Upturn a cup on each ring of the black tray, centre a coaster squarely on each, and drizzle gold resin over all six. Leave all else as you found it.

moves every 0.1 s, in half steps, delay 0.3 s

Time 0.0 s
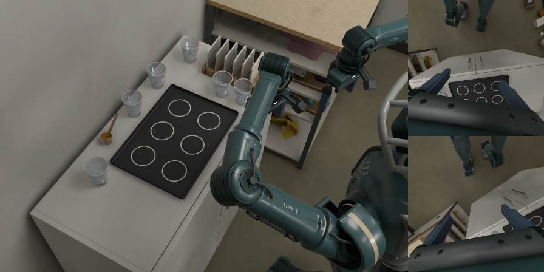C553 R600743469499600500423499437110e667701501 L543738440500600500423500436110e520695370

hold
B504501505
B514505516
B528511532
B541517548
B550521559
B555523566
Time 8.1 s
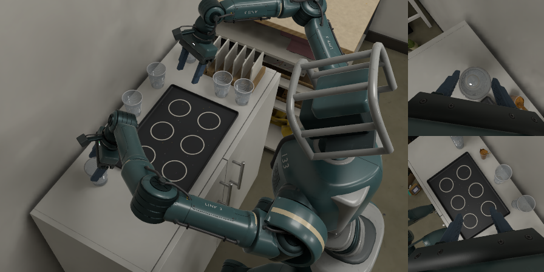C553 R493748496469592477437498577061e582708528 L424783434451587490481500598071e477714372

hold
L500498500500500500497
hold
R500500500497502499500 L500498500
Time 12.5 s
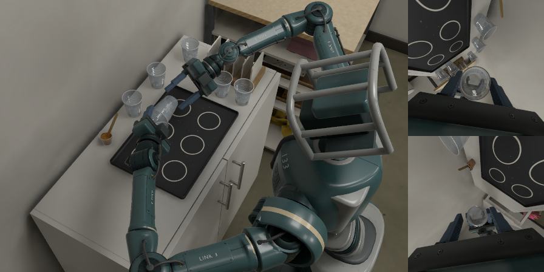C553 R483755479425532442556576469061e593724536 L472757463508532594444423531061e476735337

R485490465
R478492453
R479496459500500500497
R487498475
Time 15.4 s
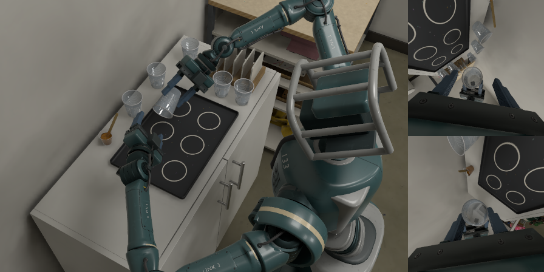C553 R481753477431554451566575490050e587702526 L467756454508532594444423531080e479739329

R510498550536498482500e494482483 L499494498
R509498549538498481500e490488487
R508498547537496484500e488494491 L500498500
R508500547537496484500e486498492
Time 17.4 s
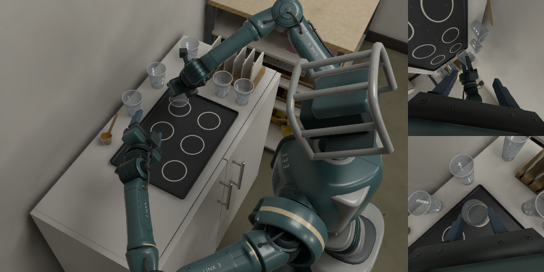C553 R486778507474587543586500552050e563703514 L466753453508532594444423531080e479738329

R500500500
hold
R500504500
R499512498
R501524497
R500534496
R499536494e490526506
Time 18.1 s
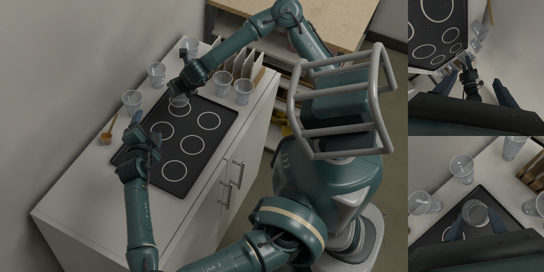C553 R486779507474587543586500552050e563704515 L466753453508532594444423531080e479738329

R500534496e491534512
R501520497e495526510
R500508500500500500526
hold
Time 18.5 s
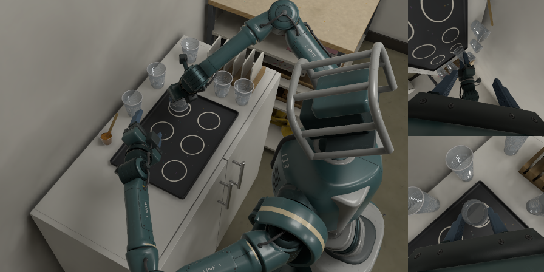C553 R486785506474587543586500552050e560707515 L466753453508532594444423531080e479738328

hold
hold
hold
hold
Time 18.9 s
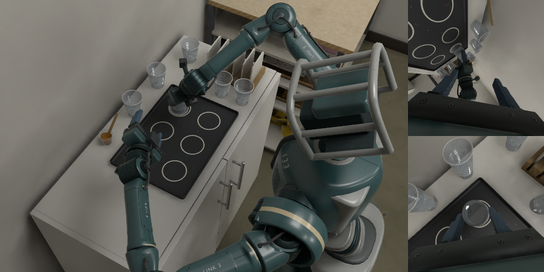C553 R486788506474587543586500552060e560710516 L466753453508532594444423531080e479738328

R500498500
R500490500
R500476500
R500448500
R499426498500498500500
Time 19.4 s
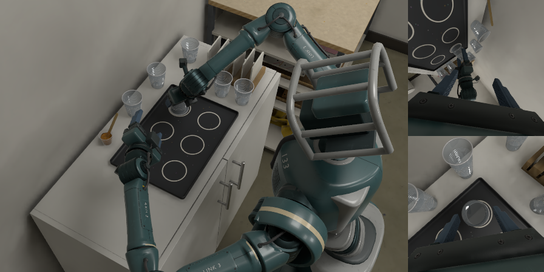C553 R486788506474587543586500552076e560710516 L466753453508532594444423531080e479738329

R489418497500488500500
R476428499500476500504
R450456498500466500500
R421478495500462500500
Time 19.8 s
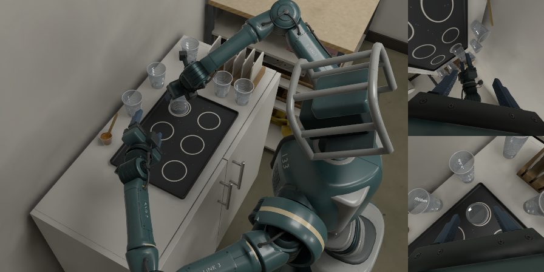C553 R486778506474587543585500552076e563706516 L466753453508532594444423531080e479738329

R403496492499466498500e450522472
R396500492500474500500
R397502493500484500500
R399502492
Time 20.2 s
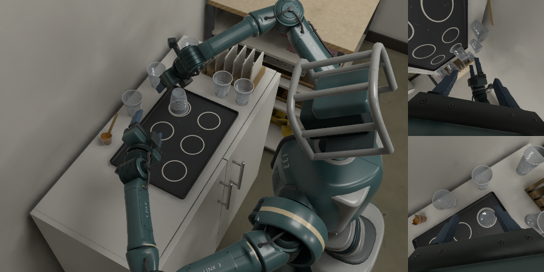C553 R478768505467587537574500567080e562706515 L467753453508532594444423531080e479738329

R416504493
R439506496
R467514497
R487524498
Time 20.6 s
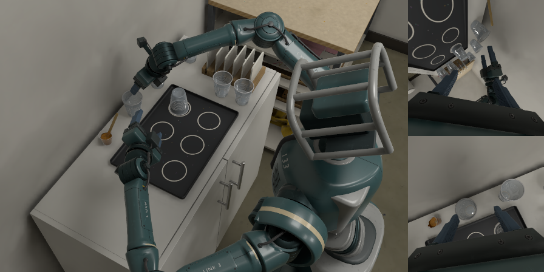C553 R454767504462587531562500578080e548713505 L466753453508532594444423531080e479738329

R496524500
R500518500
R500508500
R500502500
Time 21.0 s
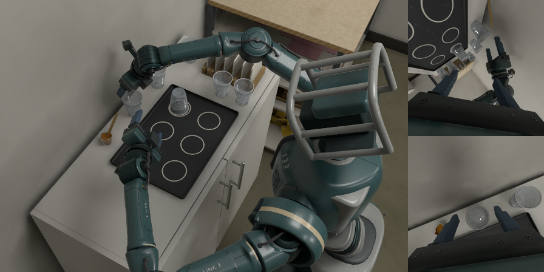C553 R446770503461587531563500578080e541718498 L466753453508532594444423531080e479738329

hold
hold
R500500500
hold
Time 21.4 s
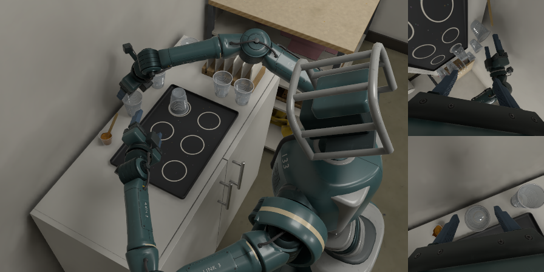C553 R445772503461587531563500578080e541719499 L466753453508532594444423531080e479738329

hold
R503500501
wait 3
R498508501
R498518501500500500497
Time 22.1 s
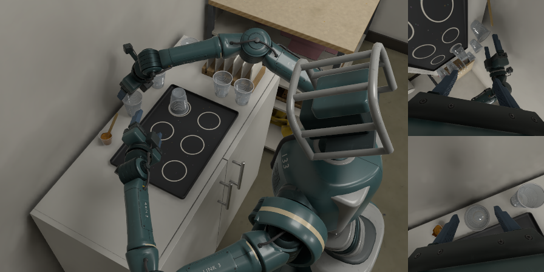C553 R446772503461587531563500578080e541719499 L466753453508532594444423531080e479738329

R499538498
R500550500
R500546500
R500528500
R502514499500500500497
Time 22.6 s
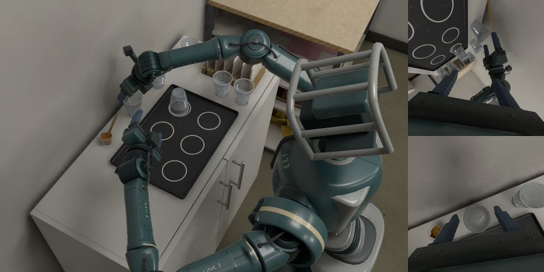C553 R446775503461587531563500578080e541721499 L466753453508532594444423531080e479738329

hold
R500500500500500500497
hold
R500498500500500500497
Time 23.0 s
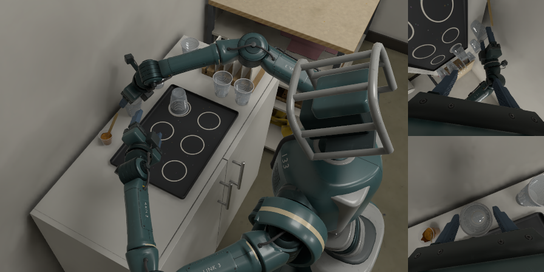C553 R446783503461587531563500578074e540724500 L466753453508532594444423531080e479738329

hold
R500500500500500500497
hold
R500500500500500500497
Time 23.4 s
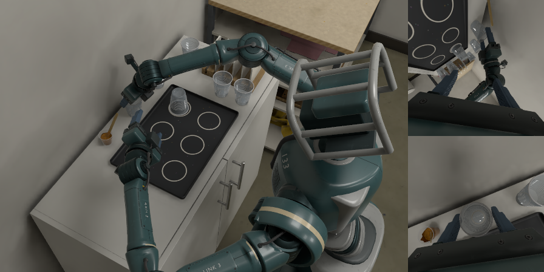C553 R446783503461587531563500578068e540724500 L466753453508532594444423531080e479738329

hold
hold
R500498500 L500500500500500500497
R500490500 L500500500500500500496
R500476500498500501500
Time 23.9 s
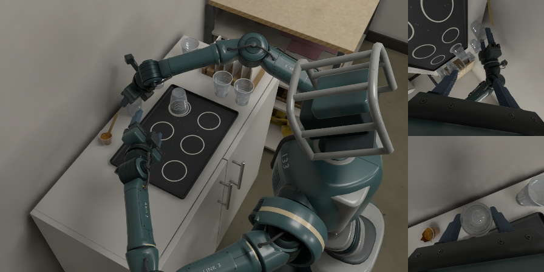C553 R446783503461587531563500578063e540724500 L466753453508532594444423531080e479738329

R499450503494502501500 L500500500500500500497
R501426502488504503500
R502412503478506506500 L500500500500500500497
R503408505468508508500
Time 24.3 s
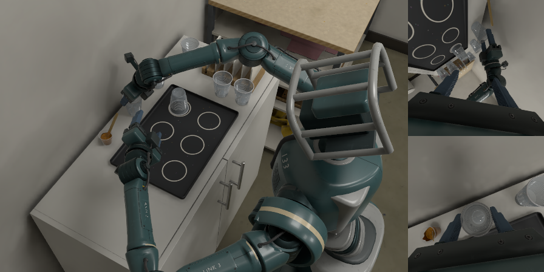C553 R446781503461587531563500578063e540723500 L466753453508532594444423531076e479738329

R508412502461510510500 L500500500500500500497
R513420494460510508500
R520444487461510510500 L500500500500500500497
R525474480461510510500
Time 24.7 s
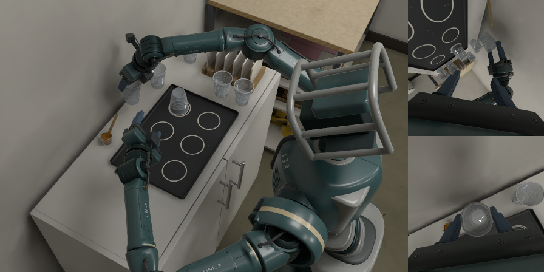C553 R446763504459589519565514574063e543717502 L466753453508532594444423531070e479738329

R529494475461510510500 L501500502500500500497
R533502470461512510500e547506553
R534508467463510509500
R534508467463510509500
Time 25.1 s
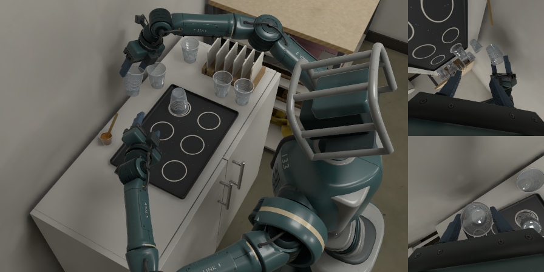C553 R450751501453588497569538562063e550715509 L466753453508532594444423531064e479739329

R533508466461510510500
R534510467461510510500
R534508467461510510500
R533510466460510508500
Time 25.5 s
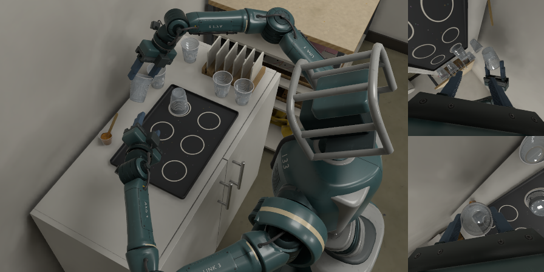C553 R457752495446581478569558543063e560717520 L467753453508532594444423531061e479739329

R533508463461510510500
R533510463463510509500 L501502502
R533508463463508509500 L505502504
R532508464461508510500 L510500508
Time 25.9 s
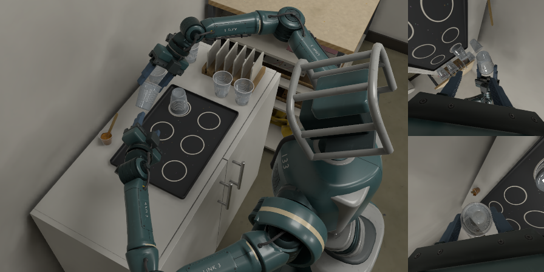C553 R464754488438568461567572519063e571724528 L467753453508532594444423531061e479739329

R532510464461510510500 L511502510
R532510464463510509500 L511506510
R525508468468508508500 L508514505
R519506477474506507500 L503518501
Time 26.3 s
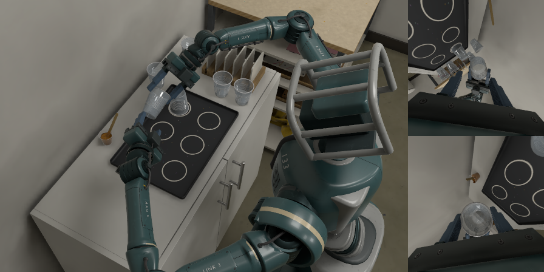C553 R471755480431551449563578494063e580731534 L467753454508532594444423531061e479738329

R510504486483504503500 L500518500
R505502492 L497510499
hold
R502500499 L500502500
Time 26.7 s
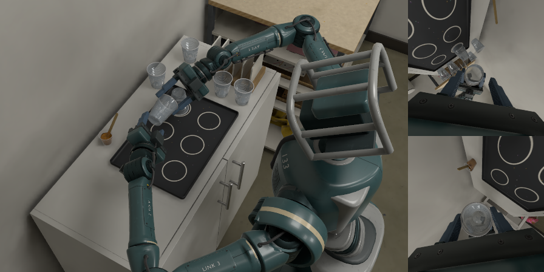C553 R477757474425534443557577471063e586737536 L469756455508532594444423531061e479739330

hold
hold
hold
L504500507
L512500516500500500497
